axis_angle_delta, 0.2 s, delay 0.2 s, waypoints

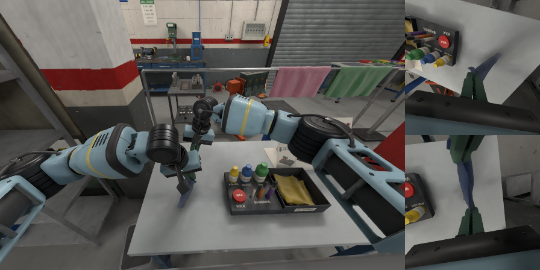R 496 14 1045, -9 25 -96, 0 97 25, 4. L 386 19 1049, 22 -26 -94, 0 96 -26, 4. Base. Camera 100 -4 1454, 79 -4 -62, -5 -100 0

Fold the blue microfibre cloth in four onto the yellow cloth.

right position: 0.1 -0.9 7.1; rotation: 0.99 0.11 0.01 3.5
left position: 0.0 -0.7 7.1; rotation: -1.00 0.06 0.01 6.5; gripper: 0.4
base: 0.0 0.0 0.0
